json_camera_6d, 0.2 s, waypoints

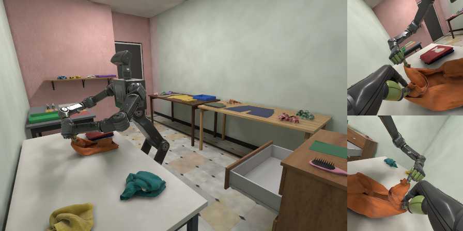R -748 136 1264, 35 94 0, 49 -18 -85, 0, tips 11 44 125, 17 53 126, 7 45 63, -10 43 56, -22 42 51. L -667 168 1138, -12 77 63, 60 56 -57, 0, tips 15 -40 125, 16 -54 126, 6 -45 63, -10 -43 56, -22 -41 51. Base. Camera 1370, -2 -96 -27
{"right": {"position": [-0.748, 0.136, 1.264], "rotation": [0.801, -0.297, 0.520, 0.489, -0.178, -0.854], "gripper": 0.000, "thumb": [0.011, 0.044, 0.125], "index": [0.017, 0.053, 0.126], "middle": [0.007, 0.045, 0.063], "ring": [-0.010, 0.043, 0.056], "little": [-0.022, 0.042, 0.051]}, "left": {"position": [-0.667, 0.168, 1.138], "rotation": [0.788, -0.309, 0.532, 0.602, 0.563, -0.566], "gripper": 0.000, "thumb": [0.015, -0.040, 0.125], "index": [0.016, -0.054, 0.126], "middle": [0.006, -0.045, 0.063], "ring": [-0.010, -0.043, 0.056], "little": [-0.022, -0.041, 0.051]}, "base": [0.000, 0.000, 0.000]}

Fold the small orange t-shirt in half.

{"right": {"position": [-0.759, 0.149, 1.260], "rotation": [0.802, -0.327, 0.500, 0.474, -0.162, -0.866], "gripper": 0.000, "thumb": [0.020, 0.084, 0.103], "index": [0.025, 0.012, 0.100], "middle": [0.007, 0.045, 0.063], "ring": [-0.011, 0.043, 0.056], "little": [-0.021, 0.042, 0.051]}, "left": {"position": [-0.678, 0.181, 1.133], "rotation": [0.777, -0.342, 0.529, 0.623, 0.543, -0.564], "gripper": 0.000, "thumb": [0.020, -0.081, 0.102], "index": [0.025, -0.013, 0.101], "middle": [0.006, -0.045, 0.063], "ring": [-0.010, -0.042, 0.056], "little": [-0.021, -0.041, 0.051]}, "base": [0.000, 0.000, 0.000]}
